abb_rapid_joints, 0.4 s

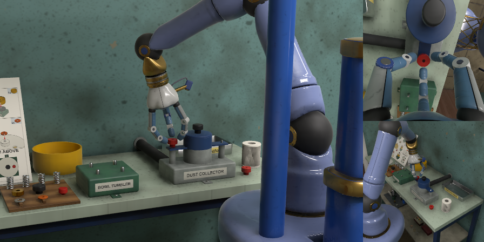R joints -9 23 32 101 -26 71 -110, 433 187 124, 1 -27 -96, -95 31 -10, 32, tips 0 -23 146, 21 13 147, -20 11 146. Torso joints 441. Base. Camera -1069 747 521, 91 -36 -22, -36 -93 1
MoveAbsJ [-9.3,23.3,31.8,100.8,-25.9,70.9,-110.3], vmax, fine, tool0;
g_MoveTo 31.6;
Set_thumb [0.0,-23.1,145.9];
Set_index [21.4,12.8,146.5];
Set_middle [-20.4,11.5,146.0];
Set_torso [441.0];
Set_base [0.0,0.0,0.0];

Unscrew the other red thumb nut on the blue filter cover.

MoveAbsJ [-17.1,21.6,21.8,101.1,-22.0,69.2,-57.8], vmax, fine, tool0;
g_MoveTo 33.6;
Set_thumb [0.0,-24.3,146.7];
Set_index [22.1,13.3,146.4];
Set_middle [-21.2,12.3,146.9];
Set_base [0.2,0.0,0.0];
